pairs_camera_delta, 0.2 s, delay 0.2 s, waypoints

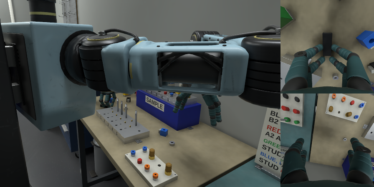R 180 64 619, -2 95 30, -73 -22 65, 112, tips 19 -66 131, 19 66 131, -19 66 131, -19 -66 131. L -194 68 1160, -2 95 30, 45 -25 85, 18, tips 19 17 131, 19 -17 132, -19 -13 130, -19 13 130. Base. Camera 1288, 2 -95 -30

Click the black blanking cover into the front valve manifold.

R: position x=-1 y=+0 z=+0 thumb thumb_x=+0 thumb_y=+0 thumb_z=+0 index index_x=+0 index_y=+0 index_z=+0 middle middle_x=+0 middle_y=+0 middle_z=+0 ring ring_x=+0 ring_y=+0 ring_z=+0 | L: position x=+0 y=+0 z=+0 rotation rx=+0.1 ry=+0.1 rz=-0.2 grip=-16 thumb thumb_x=+0 thumb_y=-10 thumb_z=-4 index index_x=+0 index_y=+17 index_z=-7 middle middle_x=+0 middle_y=+11 middle_z=-5 ring ring_x=+0 ring_y=-11 ring_z=-5
